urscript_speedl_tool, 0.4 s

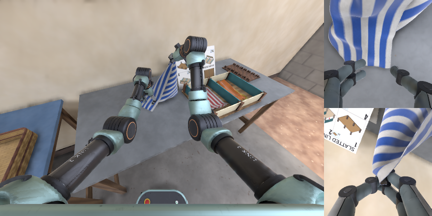R 65 275 661, -28 50 82, -72 46 -52, 0, tips 0 3 141, 12 3 147, -12 -5 143. L -95 543 546, 1 99 11, 89 4 -45, 45, tips 0 31 146, 12 -30 146, -12 -30 147. Base. Head 0 48. Camera 615, 0 74 67, 100 0 0

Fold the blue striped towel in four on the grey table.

speedl(in_tool([0.000, 0.000, 0.000, 0.00, 0.00, 0.00]), a=5) # right
rq_move(255) # right
set_thumb([0.000, 0.000, 0.000]) # right
set_index([0.000, 0.000, 0.000]) # right
set_middle([0.000, 0.000, 0.000]) # right
speedl(in_tool([0.002, 0.000, 0.012, 0.00, 0.00, 0.00]), a=5) # left
rq_move(164) # left
set_thumb([0.000, 0.000, 0.000]) # left
set_index([0.000, 0.000, 0.000]) # left
set_middle([0.000, 0.000, 0.000]) # left
set_base([0.000, 0.000, 0.000])
set_head([0.00, 0.00])
